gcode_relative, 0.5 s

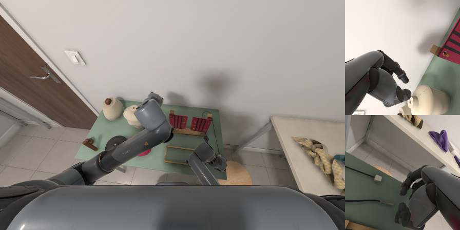R 273 -256 830, -1 0 -100, -31 -95 0, 5, tips 17 31 108, 25 61 109, 6 44 75, -13 40 67. L 458 98 1129, 24 42 -88, -94 33 -11, 4, tips 17 -32 124, 25 -61 125, 6 -44 74, -13 -40 66. Head 0 56. Camera 122 0 1575, 56 0 -83, 0 -100 0

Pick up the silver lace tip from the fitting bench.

T1 G91 G1 X5.6 Y0.2 Z-23.0 A0.1 B-0.5 C-2.1 S4.7
T2 G91 G1 X0.0 Y-0.1 Z0.0 A0.0 B0.0 C0.0 S4.4
